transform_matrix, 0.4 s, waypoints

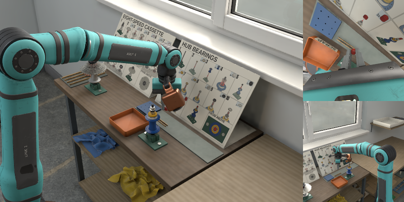R 674 26 84, 1 0 -100, 80 -60 0, 14. Camera -57 -912 873, 48 69 -54, 82 -58 0
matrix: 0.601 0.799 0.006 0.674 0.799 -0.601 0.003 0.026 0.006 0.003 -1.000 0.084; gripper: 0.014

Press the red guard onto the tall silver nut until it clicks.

matrix: 0.601 0.799 0.003 0.608 0.799 -0.601 0.003 -0.010 0.004 0.001 -1.000 0.166; gripper: 0.000
